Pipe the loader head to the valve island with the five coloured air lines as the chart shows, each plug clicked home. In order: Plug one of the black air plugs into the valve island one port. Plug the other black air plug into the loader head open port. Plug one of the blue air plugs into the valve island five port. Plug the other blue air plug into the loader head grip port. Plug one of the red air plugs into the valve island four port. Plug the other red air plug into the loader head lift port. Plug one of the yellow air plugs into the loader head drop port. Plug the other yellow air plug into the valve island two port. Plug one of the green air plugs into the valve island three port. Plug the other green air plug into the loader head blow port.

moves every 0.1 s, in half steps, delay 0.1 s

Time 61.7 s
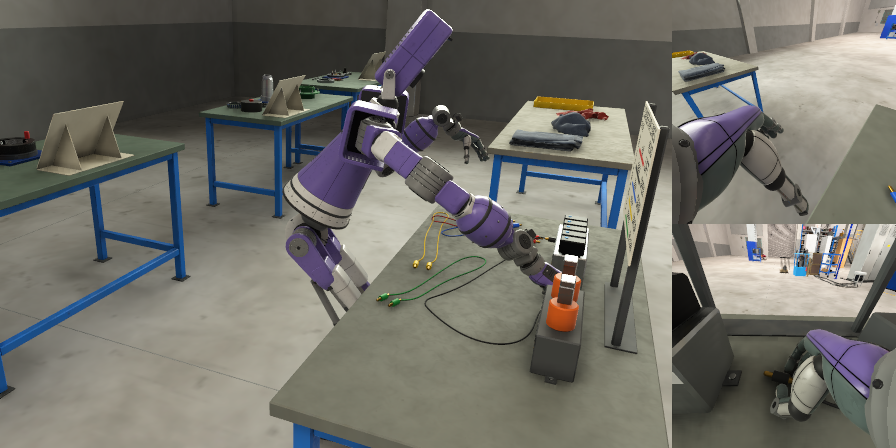C520 R658684611532587538576500435012t518528606i517566608m506543574r490540566e561601608 L638638819531587461422500438096t515512623i521394624m504394625r487393622e547647828

hold
Rt499500500
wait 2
R500490500
R499476498
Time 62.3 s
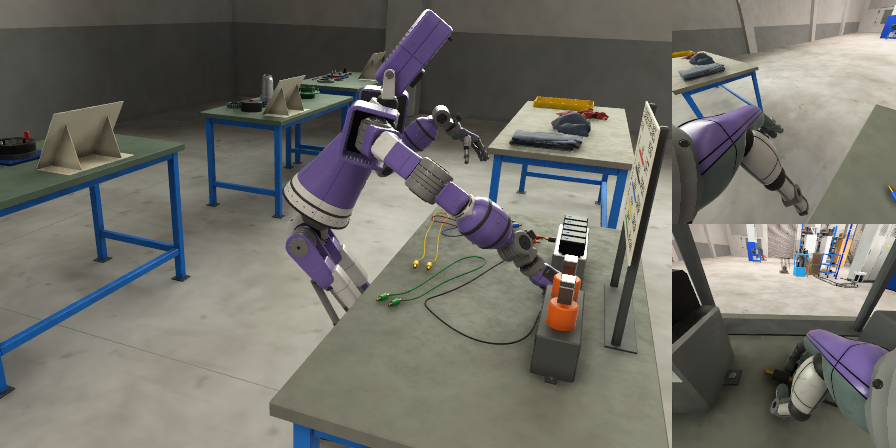C520 R658684611532587538576500435012t517528606i518566608m506543574r490540566e561601608 L638638819531587461422500438096t515512623i521394624m504394625r487393622e547647828

R496468495
R491470489
R486480483
R485488482
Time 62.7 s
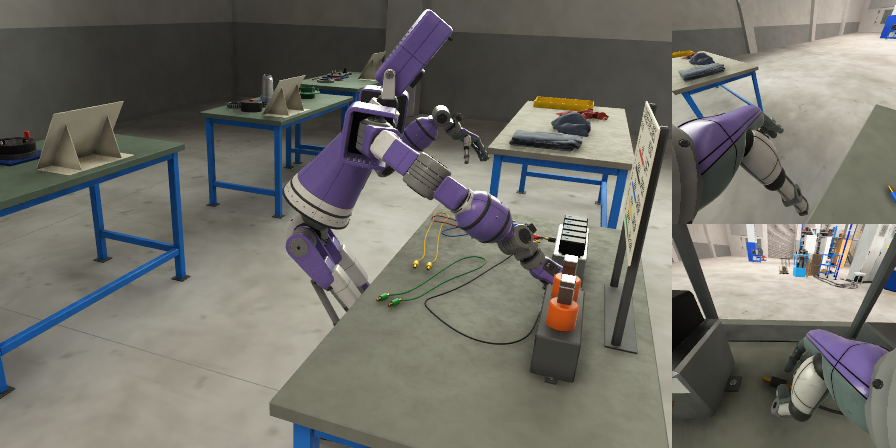C520 R657678609532587538576500435012t517528606i517566608m506543574r490540566e558597606 L638638819531587461422500438096t515512623i521394624m504394625r487393622e547647828

R483496483
R487496485
R490496488
R492496491
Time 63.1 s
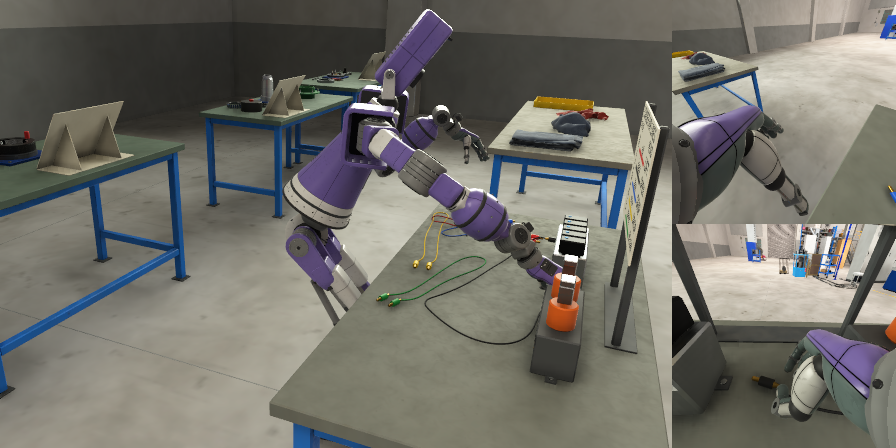C520 R654676606532587538576500435012t517528606i517566608m506543574r490540566e556595605 L638638819531587461422500438096t515512623i521394624m504394625r487393622e547647828

hold
hold
hold
hold
hold
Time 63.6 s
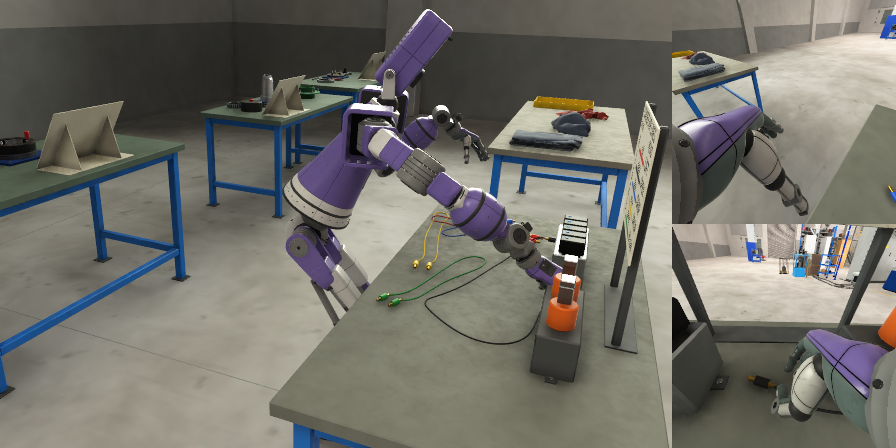C520 R653676605532587538576500435012t517528606i517566608m506543574r490540566e555595605 L638638819531587461422500438096t515512623i521394624m504394625r487393622e547647828

R508506509
R517512520
R519518523500502500500
R519520520
